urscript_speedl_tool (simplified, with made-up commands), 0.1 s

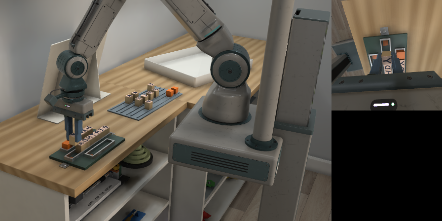R -239 629 1207, 0 100 -1, -89 0 46, 21. Base. Camera 1505, 2 40 92, 100 -5 0

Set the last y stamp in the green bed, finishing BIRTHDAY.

speedl(in_tool([0.001, -0.011, 0.059, 0.00, 0.00, 0.00]), a=5)
rq_move(230)
set_base([0.000, 0.000, 0.00])
